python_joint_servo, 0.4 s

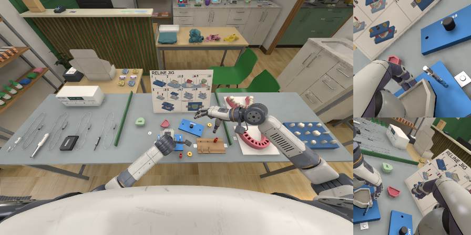R joints 14 51 -25 121 76 -54 -15, 446 -145 208, 2 32 -95, 59 76 27, 96, tips 15 -12 123, 23 106 124, 6 106 125, -10 40 66, -21 39 60. L joints 6 13 -47 110 -15 -80 49, 427 36 41, 0 2 -100, -100 0 0, 54, tips 15 -12 124, 24 -80 126, 7 -80 125, -10 -43 56, -22 -42 51. Torso joints 871. Base. Head 0 54. Camera 123 0 712, 58 0 -81, 0 -100 0
right.servo_j([0.236, 0.891, -0.429, 2.108, 1.330, -0.939, -0.265])
right.gripper.move(0.096)
right.move_thumb(0.015, -0.012, 0.123)
right.move_index(0.023, 0.106, 0.124)
right.move_middle(0.006, 0.106, 0.125)
right.move_ring(-0.010, 0.040, 0.066)
right.move_little(-0.021, 0.039, 0.060)
left.servo_j([0.099, 0.229, -0.821, 1.915, -0.266, -1.392, 0.856])
left.gripper.move(0.054)
left.move_thumb(0.015, -0.012, 0.124)
left.move_index(0.024, -0.080, 0.126)
left.move_middle(0.007, -0.080, 0.125)
left.move_ring(-0.010, -0.043, 0.056)
left.move_little(-0.022, -0.042, 0.051)
torso.move(0.871)
base.move(0.000, 0.000, 0.000)
head.move(0.002, 0.949)

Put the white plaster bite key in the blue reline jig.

right.move_ring(-0.010, 0.040, 0.067)
right.move_little(-0.021, 0.038, 0.060)
left.servo_j([0.093, 0.228, -0.823, 1.897, -0.272, -1.372, 0.863])
left.gripper.move(0.039)
left.move_thumb(0.016, -0.035, 0.120)
left.move_index(0.023, -0.069, 0.124)
left.move_middle(0.006, -0.069, 0.123)
left.move_ring(-0.010, -0.044, 0.056)
left.move_little(-0.021, -0.041, 0.051)
